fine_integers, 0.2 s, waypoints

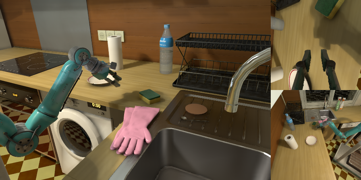R 923 278 78, 68 25 -69, -39 -67 -63, 24. Camera 773 -626 437, 23 88 -41, 96 -28 -4
92294,27827,7800,-23418,8626,-8139,2432

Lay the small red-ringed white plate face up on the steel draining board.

88630,31657,7434,-22409,8649,-7494,2431
